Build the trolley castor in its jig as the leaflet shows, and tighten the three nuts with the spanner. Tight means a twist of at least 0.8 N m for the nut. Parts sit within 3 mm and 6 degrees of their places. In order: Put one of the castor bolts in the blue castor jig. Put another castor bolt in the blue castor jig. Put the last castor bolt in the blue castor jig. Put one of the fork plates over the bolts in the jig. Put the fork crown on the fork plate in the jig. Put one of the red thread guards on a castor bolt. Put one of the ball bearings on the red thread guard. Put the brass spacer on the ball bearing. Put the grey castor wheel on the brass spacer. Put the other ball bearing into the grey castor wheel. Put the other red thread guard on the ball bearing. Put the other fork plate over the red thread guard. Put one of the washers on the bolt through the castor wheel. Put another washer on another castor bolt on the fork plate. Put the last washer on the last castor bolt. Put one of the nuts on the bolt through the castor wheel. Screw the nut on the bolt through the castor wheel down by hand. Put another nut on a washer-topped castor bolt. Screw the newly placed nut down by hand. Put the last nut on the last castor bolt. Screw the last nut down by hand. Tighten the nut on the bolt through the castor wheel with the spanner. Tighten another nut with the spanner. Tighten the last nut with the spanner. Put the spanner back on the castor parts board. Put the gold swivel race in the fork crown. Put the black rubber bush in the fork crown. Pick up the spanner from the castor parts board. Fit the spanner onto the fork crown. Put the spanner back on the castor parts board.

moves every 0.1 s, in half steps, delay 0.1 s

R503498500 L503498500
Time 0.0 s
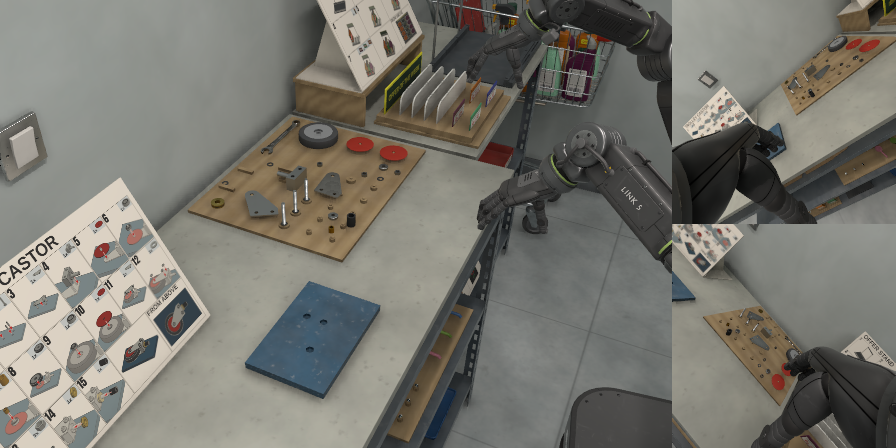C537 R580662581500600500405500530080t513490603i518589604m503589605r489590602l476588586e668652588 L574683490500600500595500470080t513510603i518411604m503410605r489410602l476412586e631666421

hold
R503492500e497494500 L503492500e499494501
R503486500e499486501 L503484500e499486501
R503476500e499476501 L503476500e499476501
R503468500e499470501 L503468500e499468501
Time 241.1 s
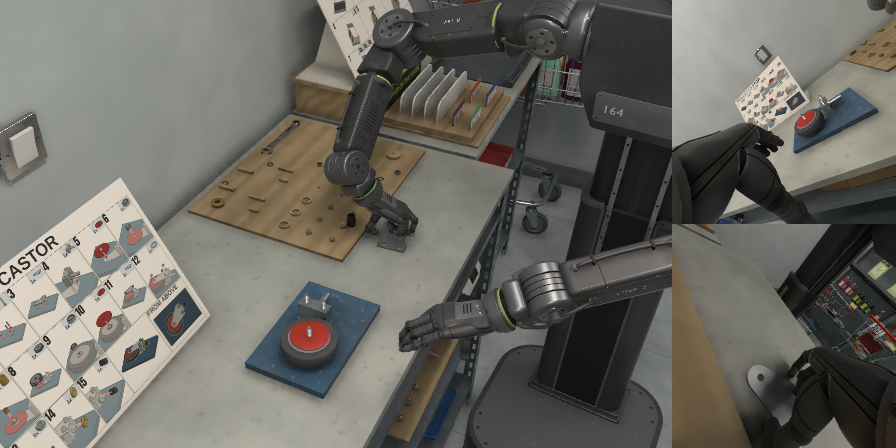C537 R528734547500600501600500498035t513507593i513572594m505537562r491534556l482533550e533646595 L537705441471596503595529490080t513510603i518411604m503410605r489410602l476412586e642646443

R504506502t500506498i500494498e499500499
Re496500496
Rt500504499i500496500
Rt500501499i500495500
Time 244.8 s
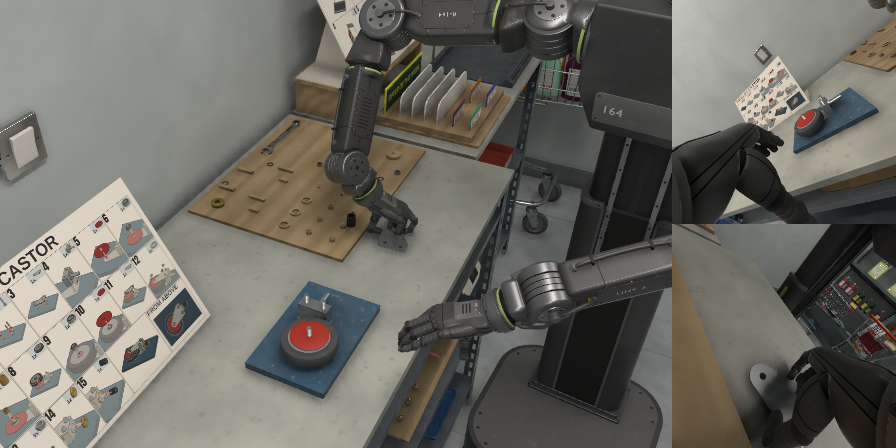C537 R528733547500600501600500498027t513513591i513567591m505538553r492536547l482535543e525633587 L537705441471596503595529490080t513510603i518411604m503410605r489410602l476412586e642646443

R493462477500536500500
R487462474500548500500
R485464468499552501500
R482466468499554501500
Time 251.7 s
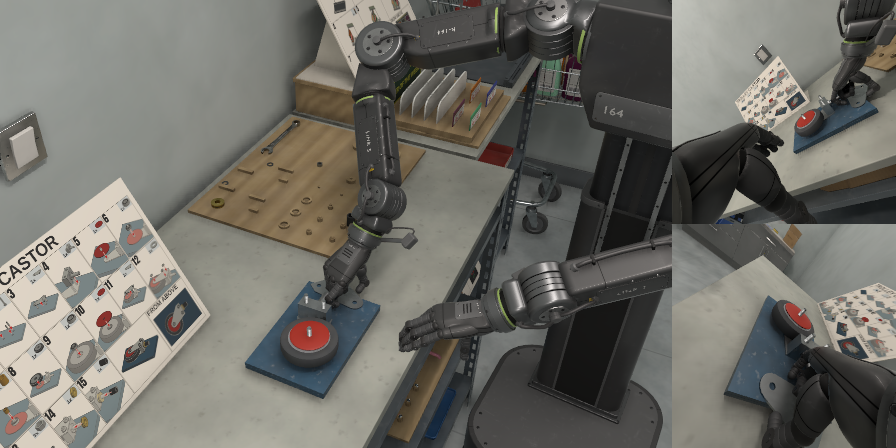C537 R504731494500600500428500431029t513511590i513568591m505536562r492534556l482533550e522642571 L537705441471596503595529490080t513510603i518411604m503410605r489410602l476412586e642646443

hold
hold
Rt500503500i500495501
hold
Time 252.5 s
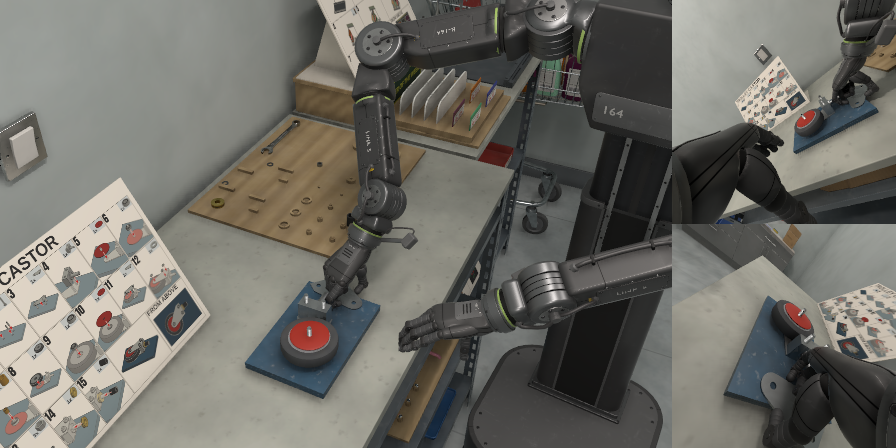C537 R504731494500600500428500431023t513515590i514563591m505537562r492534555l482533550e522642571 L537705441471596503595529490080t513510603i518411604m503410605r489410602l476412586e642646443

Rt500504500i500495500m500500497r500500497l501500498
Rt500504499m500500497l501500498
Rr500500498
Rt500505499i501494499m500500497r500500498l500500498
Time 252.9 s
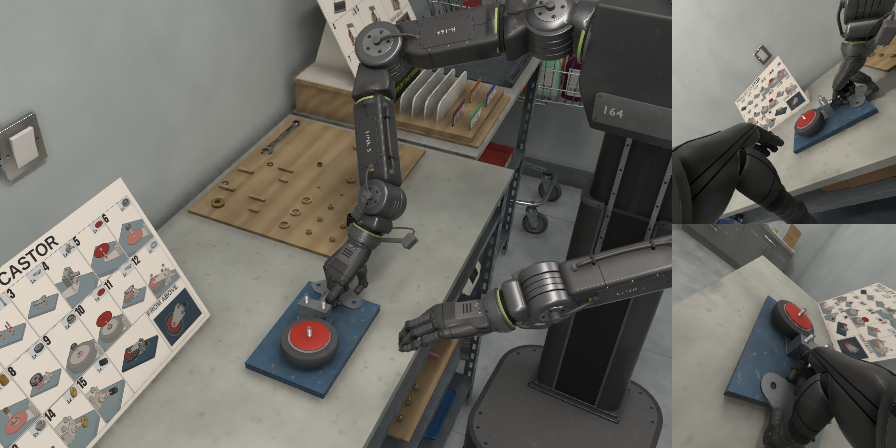C537 R504731494500600500428500431022t513515590i514563591m505537557r492534552l483533547e522642571 L537705441471596503595529490080t513510603i518411604m503410605r489410602l476412586e642646443

hold
R506502500m500500498r500500498l500500498
R507500499m500500498r500500498l500501498
R512498495
R518498490
R521498487m500501499r499501499l500501499
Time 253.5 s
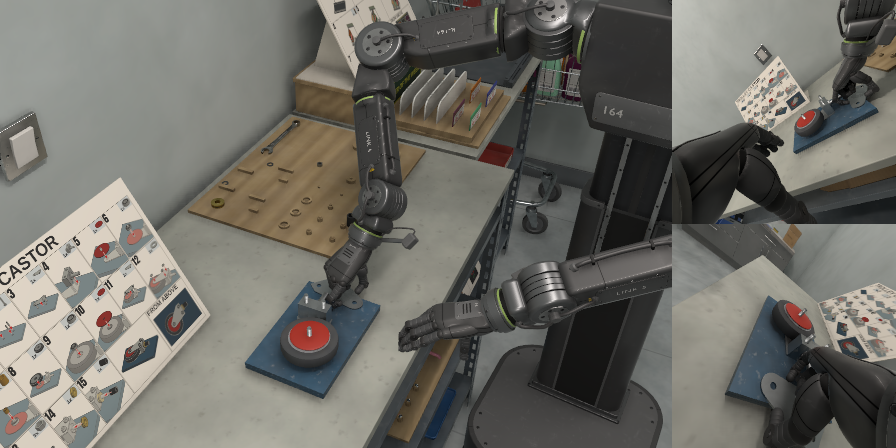C537 R505731493500600500428500431022t513515591i514563591m505537554r492534549l482533544e522642571 L537705441471596503595529490080t513510603i518411604m503410605r489410602l476412586e642646443

R521500487
R516500491t501503500i500497500
Rt501501500i500499500m500500501r500501501l500500501
R506498498m500499503l500500502
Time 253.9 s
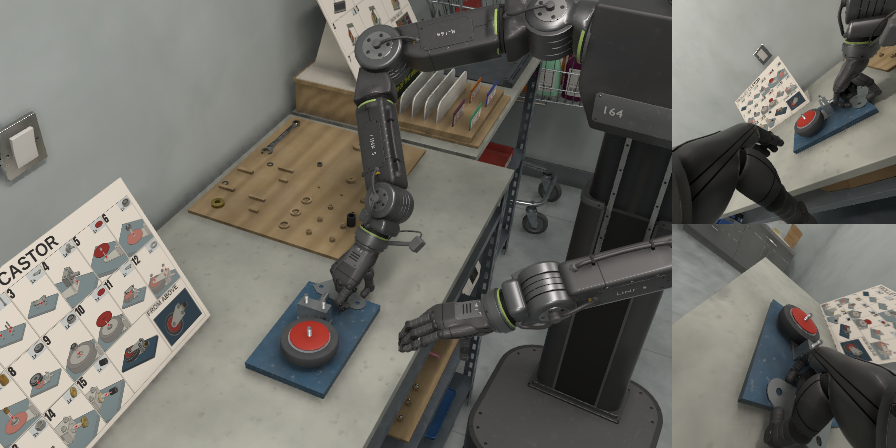C537 R508731491500600500428500431020t513516590i514561591m505538553r491534548l482534543e522643569 L537705441471596503595529490080t513510603i518411604m503410605r489410602l476412586e642646443

Rt500503500i500497500r500500502
hold
Rt500503499
Rt500502499i500499499
Rt500500499i500500499r500500499
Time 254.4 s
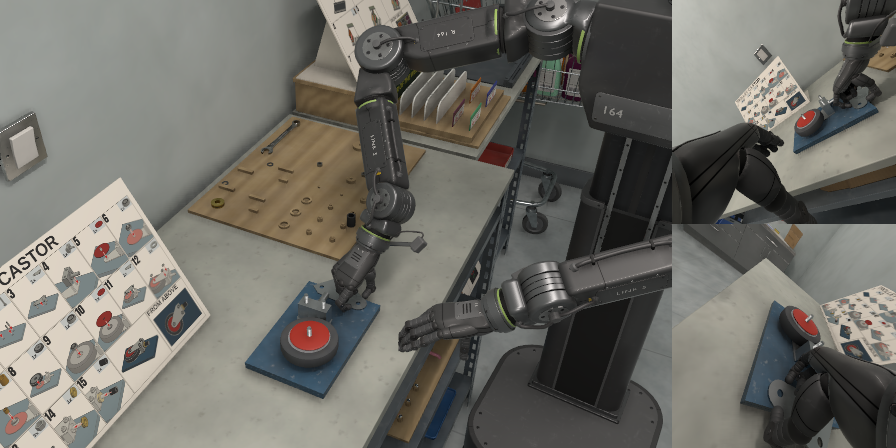C537 R508731491500600500428500431019t514517591i514560591m505537556r492535550l482534545e522643569 L537705441471596503595529490080t513510603i518411604m503410605r489410602l476412586e642646443

Rt500499500i500501500
Rt500497500i500502500
Rt500497500i500503500
Rt500496500i500504500
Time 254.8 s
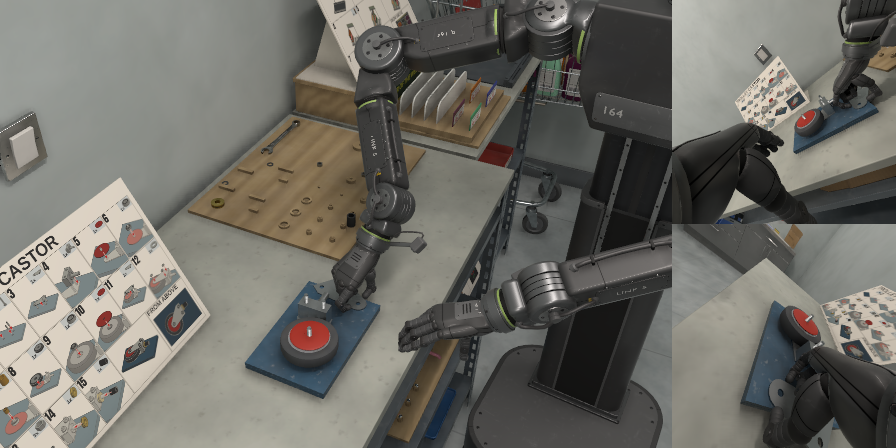C537 R508731491500600500428500431021t514515590i514562591m505537556r492535549l482534545e522643569 L537705441471596503595529490080t513510603i518411604m503410605r489410602l476412586e642646443

Rt499493502i499510502m500500502r500500502l500500501
Rt499493503i499508503m500500504r500498503l500500502
Ri498508503m500500505l501499504
Rt500498501i499506503r500499502
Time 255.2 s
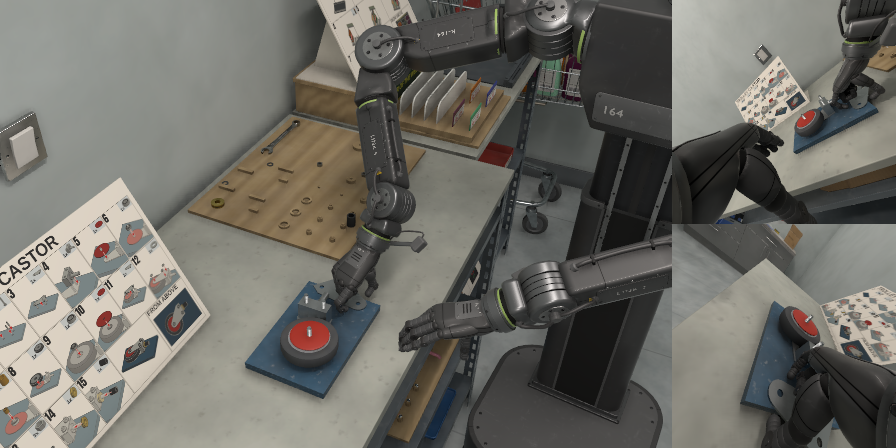C537 R508731491500600500428500431032t513508593i513569592m505536559r492533552l482534546e522643569 L537705441471596503595529490080t513510603i518411604m503410605r489410602l476412586e642646443

Ri499506502m500500502r500500502
Ri499506502m500500501
Rm500500501r500500501l500500501
Rr500501501
Rl500499501
Rr500501501
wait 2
R501502501i500505502
R500498503
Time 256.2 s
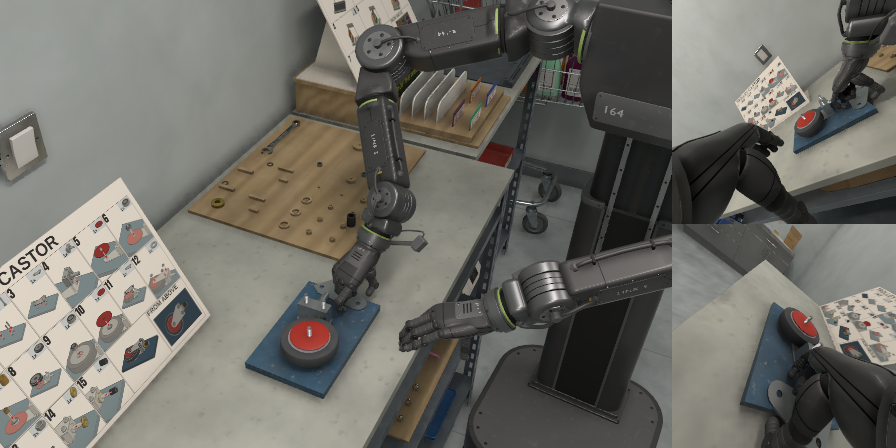C537 R508730491500600499428499431035t513507593i512571594m505536562r492534555l482533550e522643569 L537705441471596503595529490080t513510603i518411604m503410605r489410602l476412586e642646443

R491496511i500505501
R482498519
R483498520
Ri500499500
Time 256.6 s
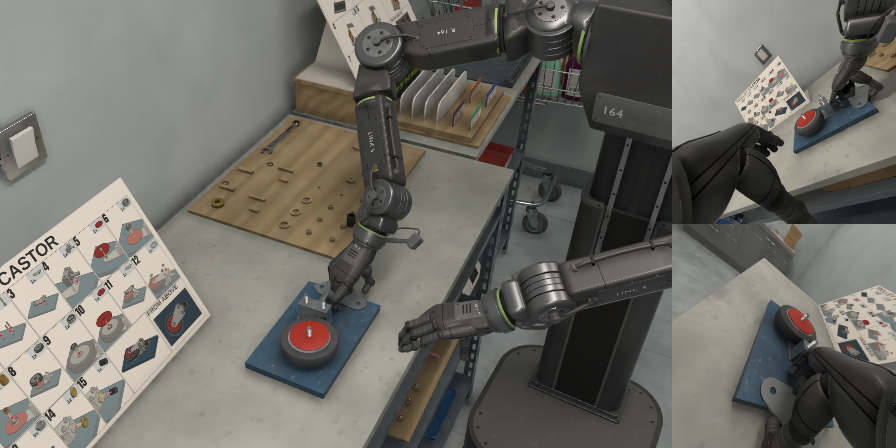C537 R506730492500600500428500431037t513507593i513576595m505536562r492534555l482532550e522642570 L537705441471596503595529490080t513510603i518411604m503410605r489410602l476412586e642646443

hold
R503498500i500497500
Ri500497499e498496491
Ri500497499
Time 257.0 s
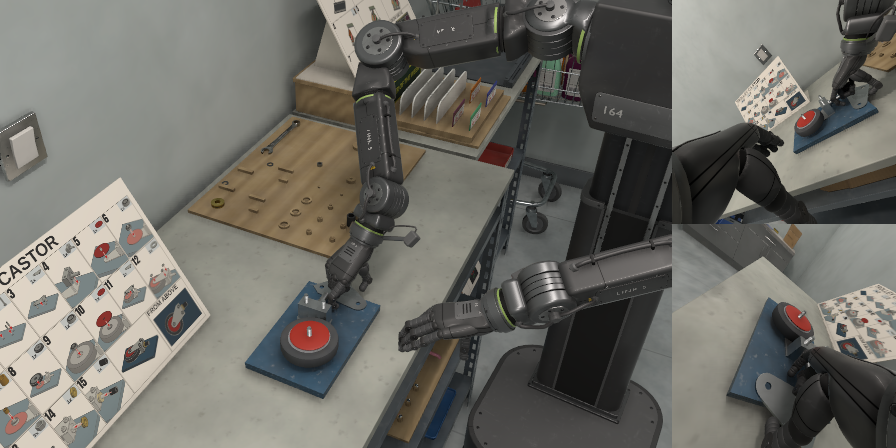C537 R505730493500600500428500431036t513507593i513574595m505536562r492534555l482532550e522642571 L537705441471596503595529490080t513510603i518411604m503410605r489410602l476412586e642646443

hold
hold
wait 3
R503500500500498500500t500503498i500499500
R506500500500496500500t500506499i501495500m500500499l500500499
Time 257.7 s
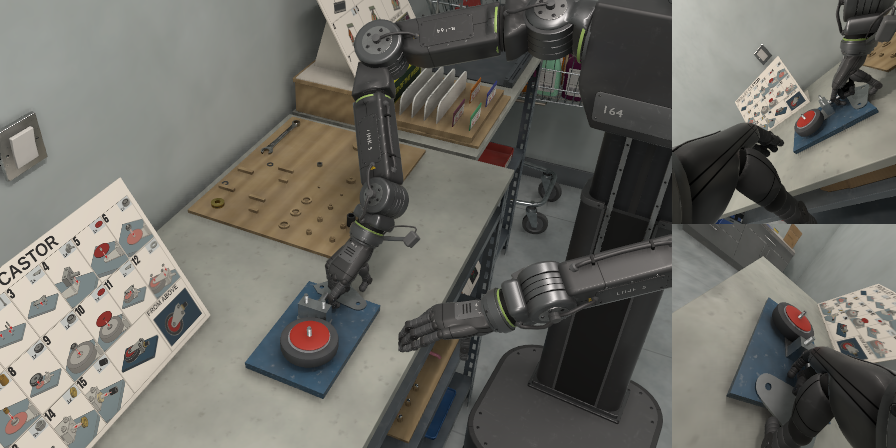C537 R505730493500600500428500431035t513507593i513572594m505536562r492534555l482532550e522641571 L537705441471596503595529490080t513510603i518411604m503410605r489410602l476412586e642646443

R506502500t500502498i500498497m500500501l500501500
R504504502t500503500i500497500m500500499
R503506500t501508499i501492499m500500498r500500498l500500498
Rt500501500i500499500m500501500r500500501l501500500
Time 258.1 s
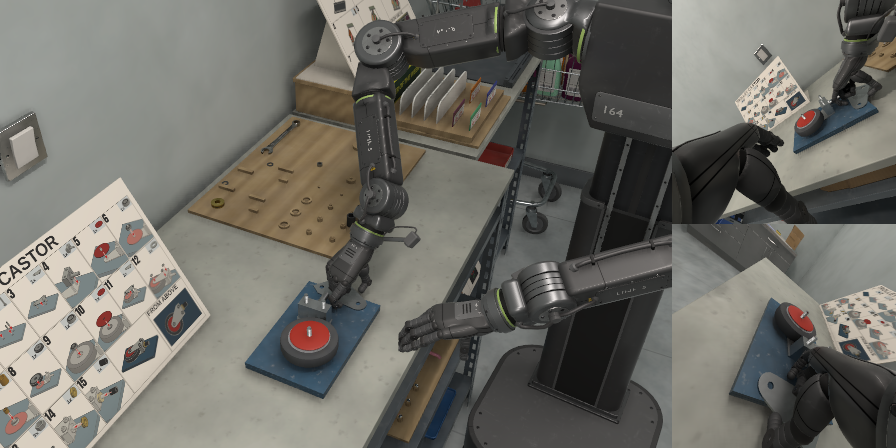C537 R506731493500600500429500430028t513511592i513568592m505536562r492534555l482533550e522641571 L537705441471596503595529490080t513510603i518411604m503410605r489410602l476412586e642646443

Rt500504498i501494497m500500499r500500499l501500499
Rt499495499i500505499m500500501r500500501l500500501
Ri499505500
Rt500495500i499507501
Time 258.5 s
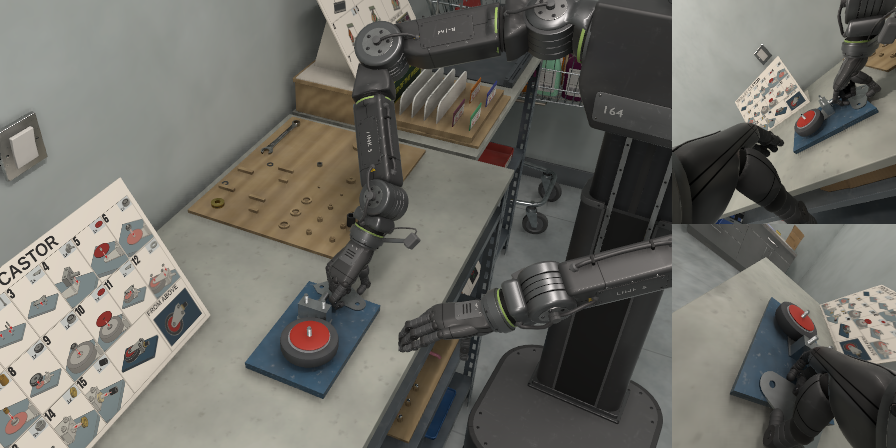C537 R506731493500600500429500430026t513513590i514566590m505537561r492534555l482533549e522642570 L537705441471596503595529490080t513510603i518411604m503410605r489410602l476412586e642646443

Rt500498500m500500501
Rt501503500i500499501
Rt501505500i501496501
hold
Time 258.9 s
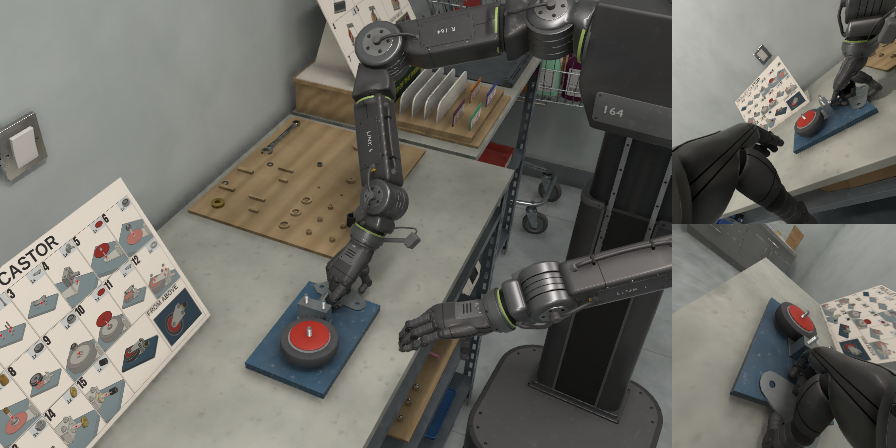C537 R506731493500600500429500430029t513511591i513569591m505537562r492534555l482533550e522642570 L537705441471596503595529490080t513510603i518411604m503410605r489410602l476412586e642646443

Rt500504500i500495501
Ri500495500
Ri500495500
Rt500498500i500499500
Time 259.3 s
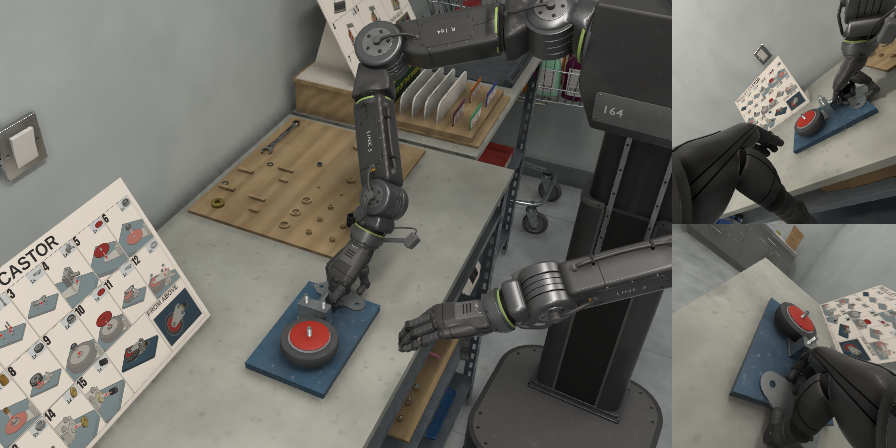C537 R506731493500600500429500430022t513515591i513564591m505537562r492534555l482533550e522642570 L537705441471596503595529490080t513510603i518411604m503410605r489410602l476412586e642646443

Rt500501499i501496499m500500499r500500499l500500499
Rt500503499m500500497r500500498l501500498
Rt500504499i500495499r500500497
Rt500505499i500495499m500500497l500500498
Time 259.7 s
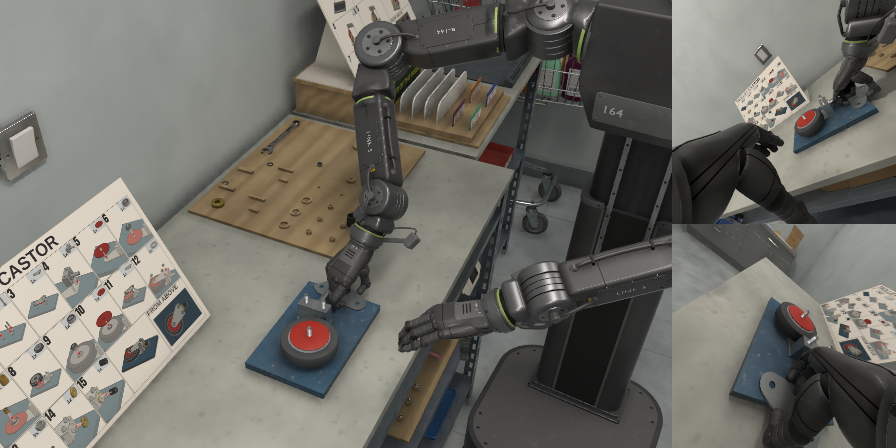C537 R506731493500600500429500430023t513514590i514563591m505537560r492534554l482533549e522642570 L537705441471596503595529490080t513510603i518411604m503410605r489410602l476412586e642646443

Ri500494499m500500497r500500498l500500498
Rt500506499i501493499r500500498l500500498
Rt500507499i501492499m500500497r500500498
Ri501491498r500500498l500501498
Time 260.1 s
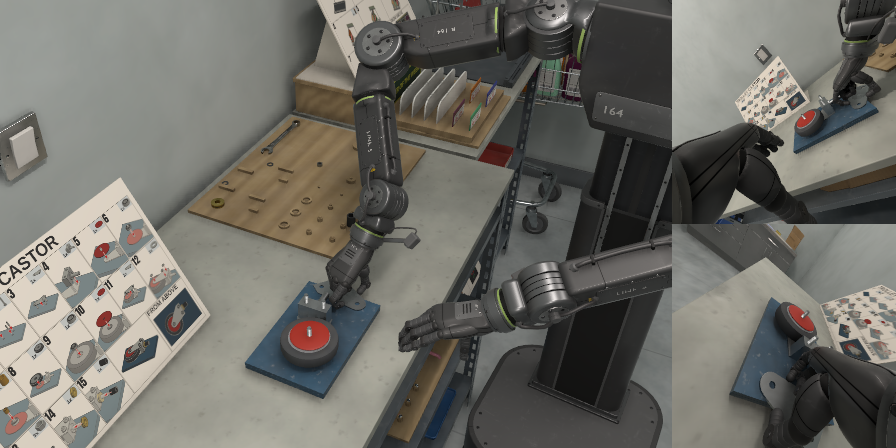C537 R506731493500600500429500430023t513515591i514563591m505537557r492534551l482533546e522642570 L537705441471596503595529490080t513510603i518411604m503410605r489410602l476412586e642646443

R504498502t501509498m500500498r500501498
R504496502
R507496499i502490497m500501498r500501498l500501498
R509494495
R512494492
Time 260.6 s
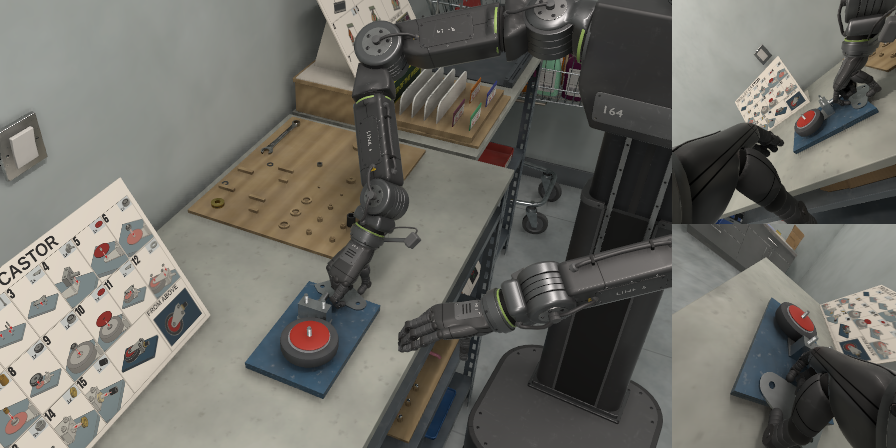C537 R506731493500600500429500430023t514514591i514563591m505537554r492535548l482535544e522642571 L537705441471596503595529490080t513510603i518411604m503410605r489410602l476412586e642646443

R513496491
R516498491i501491497m500500499r499501499
R517498493
R516500494
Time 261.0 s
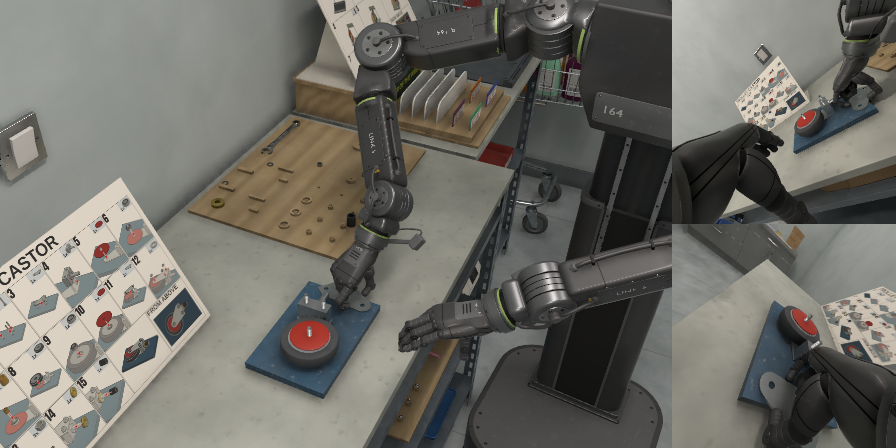C537 R508730492500600500429500430023t514514591i514563591m505538553r492535547l482535543e522642570 L537705441471596503595529490080t513510603i518411604m503410605r489410602l476412586e642646443

R513502494
hold
R506500498
hold
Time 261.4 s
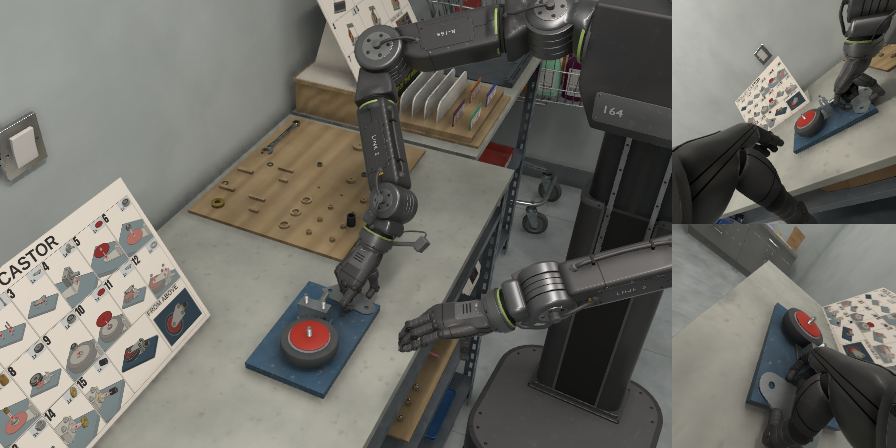C537 R510731490500600500429500430023t514514591i514563591m505538553r491536547l482535543e522643569 L537705441471596503595529490080t513510603i518411604m503410605r489410602l476412586e642646443

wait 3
Rt500507498i500493498
Rt500502499i500498499
Rt500499500i500501500
Rt500498500
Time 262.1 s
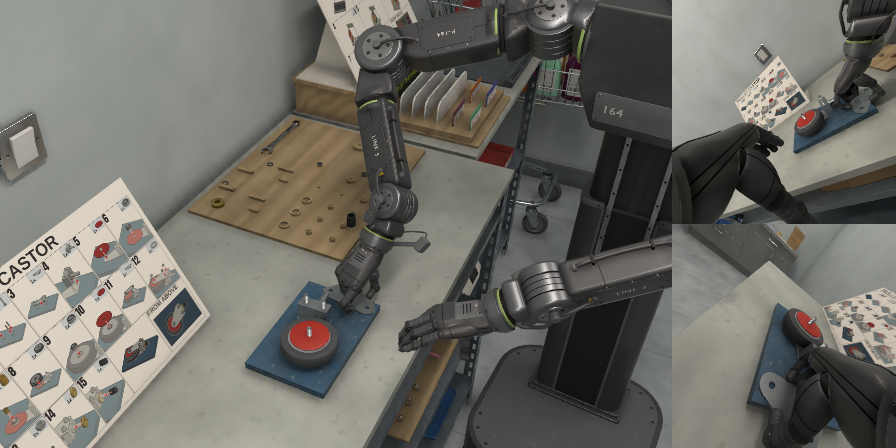C537 R510731490500600500429500430023t514514591i514563591m505538553r491536547l482535543e522643568 L537705441471596503595529490080t513510603i518411604m503410605r489410602l476412586e642646443

Rt499497500i500502500
Rt499497500i500503500
Rt500495502i500508502m500500502r500499501l500500501
Rt500495503i499510504m500499505r500498503
Ri499510504m500498506r500499505l501498504
